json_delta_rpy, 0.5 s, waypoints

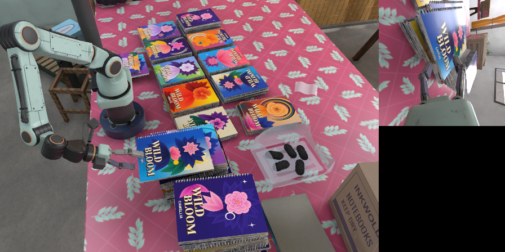R 50 -326 201, 84 1 -55, 55 0 84, 46. Camera 127 -778 847, 11 64 -76, 98 -19 -2

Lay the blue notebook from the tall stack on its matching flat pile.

{"arm": {"position": {"x": 17.0, "y": -0.8, "z": -15.7}, "rotation": {"roll": 0.0, "pitch": 0.1, "yaw": 0.0}, "grip": 0.50}}
